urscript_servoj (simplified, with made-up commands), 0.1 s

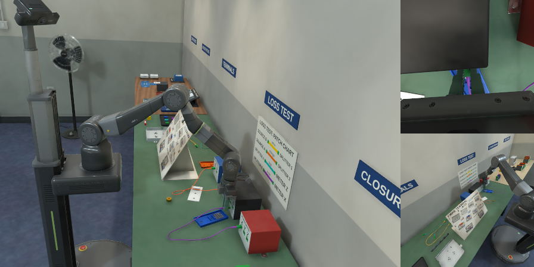R joints 21 69 57 -1 56 -20, 636 -296 60, -3 0 -100, -2 -100 0, 10. Torso joints 544. Base. Camera 222 -1448 923, 21 90 -39, 98 -21 6
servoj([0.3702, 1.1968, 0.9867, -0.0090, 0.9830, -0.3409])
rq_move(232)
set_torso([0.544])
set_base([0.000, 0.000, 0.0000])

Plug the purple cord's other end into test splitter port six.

servoj([0.3685, 1.1983, 0.9811, -0.0090, 0.9870, -0.3394])
rq_move(255)
set_base([0.000, 0.000, -0.0002])
